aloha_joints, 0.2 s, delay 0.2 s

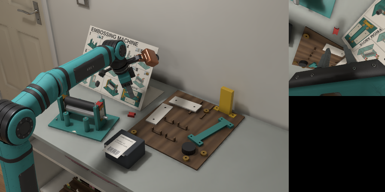R joints 14 0 97 -11 73 50, 668 -191 133, 13 -23 -97, 87 49 0, 40. Base. Camera -660 -690 1117, 77 26 -58, 29 -96 -3
[0.240, -0.005, 1.700, -0.199, 1.266, 0.866, 0.36, 0.000, 0.000, 0.000]

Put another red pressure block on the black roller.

[0.292, 0.074, 1.714, -0.025, 1.349, 1.257, 0.36, 0.000, 0.000, 0.000]
